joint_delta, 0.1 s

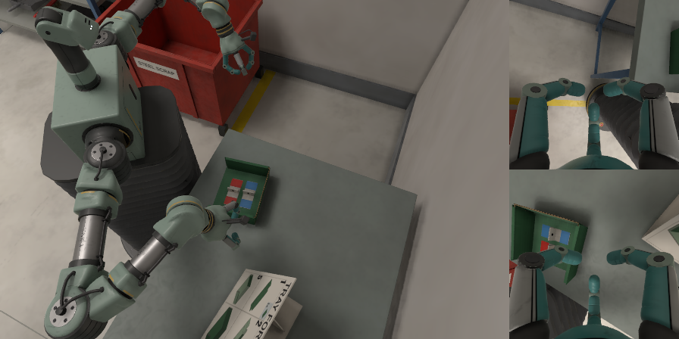R joints 80 104 -71 140 -112 84 -32, 312 -397 969, 37 15 -92, -62 -69 -37, 40, tips 0 -28 132, 25 14 132, -24 14 132. L joints 94 58 -88 121 -110 76 -45, 476 177 976, 27 -42 -87, -2 -90 43, 30, tips 0 23 133, 20 -11 133, -20 -12 133. Torso joints 319. Base. Camera 337 -739 1867, 8 49 -87, 97 -23 -4

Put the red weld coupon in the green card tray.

R507579465422618418241501t500499500i500500500m500500500 L502499501499501502499501t500501500i500500500m500500500 T499 B500500500
